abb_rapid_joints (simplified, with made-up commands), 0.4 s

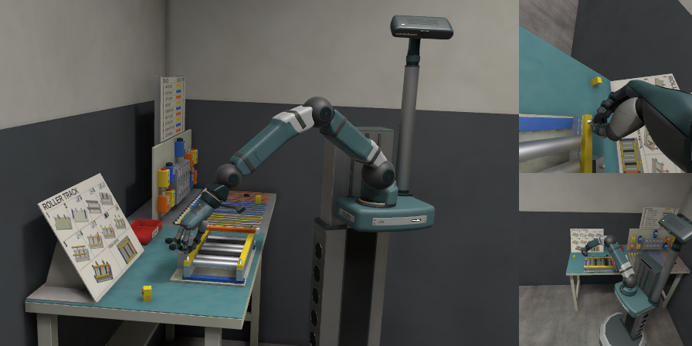R joints 79 45 83 12 -25, 190 -679 107, -23 -14 -96, 50 -86 0, 20, tips 15 27 124, 23 61 126, 7 63 125. Torso joints 645. Base. Camera 1680 -941 628, -94 30 -19, 29 96 4
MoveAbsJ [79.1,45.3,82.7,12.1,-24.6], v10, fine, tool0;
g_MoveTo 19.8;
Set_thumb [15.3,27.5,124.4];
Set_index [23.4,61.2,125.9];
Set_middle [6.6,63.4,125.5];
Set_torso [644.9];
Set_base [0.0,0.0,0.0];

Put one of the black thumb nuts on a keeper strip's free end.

MoveAbsJ [79.2,46.1,82.7,11.5,-23.9], v20, fine, tool0;
g_MoveTo 4.7;
Set_thumb [15.4,34.8,122.9];
Set_index [22.8,57.9,125.0];
Set_middle [6.4,59.3,124.1];
